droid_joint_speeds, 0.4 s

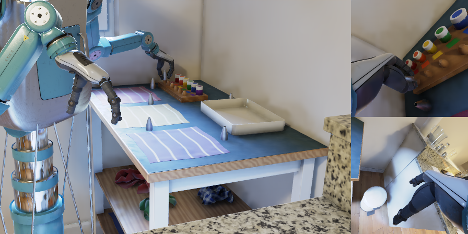R joints 24 31 -8 142 28 -114 31, 401 -250 214, 0 0 -100, 100 0 0, 96, tips 15 -12 123, 21 106 124, 4 106 125. L joints -26 33 73 77 38 -53 -11, 91 801 55, -9 18 -98, -55 -83 -10, 17, tips 15 -31 124, 21 -62 125, 4 -64 126. Torso joints 336. Base. Camera 928 -1029 508, -37 88 -31, 92 40 2

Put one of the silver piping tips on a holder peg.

[0.00, 0.00, 0.00, 0.00, 0.00, 0.00, 0.00, 0.00, 0.000, 0.000, 0.000, 0.000, 0.000, 0.000, 0.000, 0.000, 0.000, 0.03, 0.00, -0.04, -0.08, 0.00, 0.08, -0.03, 0.98, 0.000, 0.000, 0.000, 0.000, 0.000, 0.000, 0.000, 0.000, 0.000, 0.000, 0.000, 0.000, 0.000]
